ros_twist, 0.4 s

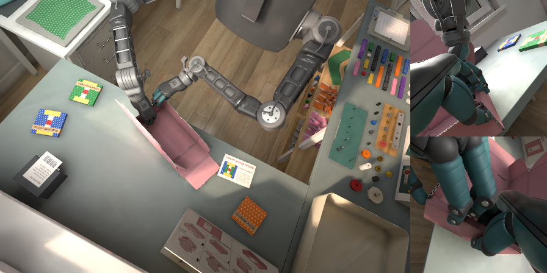R 512 -183 816, -3 -19 -98, 30 94 -19, 7, tips 14 36 123, 21 57 123, 4 59 124, -12 61 120. L 434 -167 856, 40 -17 -90, -83 35 -43, 39, tips 16 -19 125, 21 -70 125, 4 -76 121, -13 -67 122. Base. Camera 831 167 1814, -36 -8 -93, -53 84 13

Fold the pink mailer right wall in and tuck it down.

right_twist: {linear: {x: 0.000, y: 0.000, z: 0.000}, angular: {x: 0.00, y: 0.00, z: 0.00}}
right_gripper: {position: 0.000}
right_thumb: {thumb_x: -0.002, thumb_y: -0.020, thumb_z: 0.007}
right_index: {index_x: 0.000, index_y: 0.010, index_z: 0.003}
right_middle: {middle_x: 0.000, middle_y: 0.003, middle_z: 0.002}
right_ring: {ring_x: 0.000, ring_y: 0.000, ring_z: 0.000}
left_twist: {linear: {x: 0.000, y: 0.000, z: 0.000}, angular: {x: 0.00, y: 0.00, z: 0.00}}
left_gripper: {position: 0.035}
left_thumb: {thumb_x: 0.000, thumb_y: 0.002, thumb_z: 0.000}
left_index: {index_x: 0.000, index_y: -0.003, index_z: 0.000}
left_middle: {middle_x: 0.000, middle_y: 0.000, middle_z: 0.000}
left_ring: {ring_x: 0.000, ring_y: 0.000, ring_z: 0.000}
cmd_vel: {linear: {x: 0.000, y: 0.000}, angular: {z: 0.000}}
